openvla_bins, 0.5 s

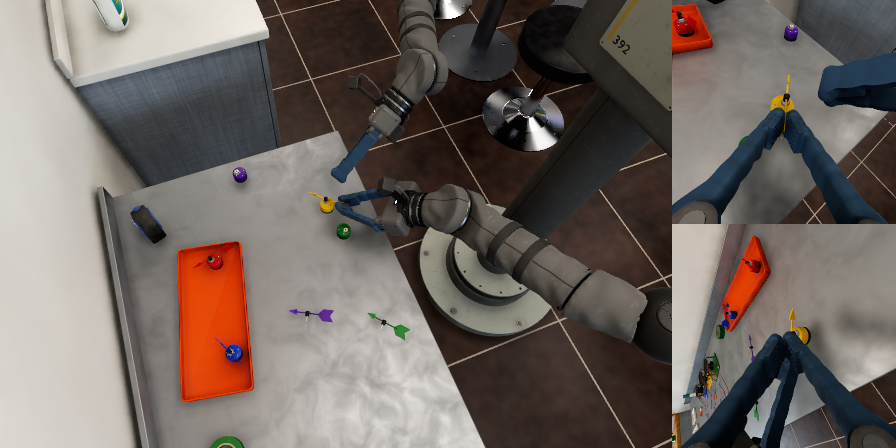R 8 -103 918, -62 74 27, 5 -30 95, 0. L 17 -39 935, -77 -7 64, 40 -83 39, 0. Camera 884, 1 -43 -90

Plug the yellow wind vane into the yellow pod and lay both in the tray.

128 134 128 133 102 109 82 113 143 112 129 121 116 0
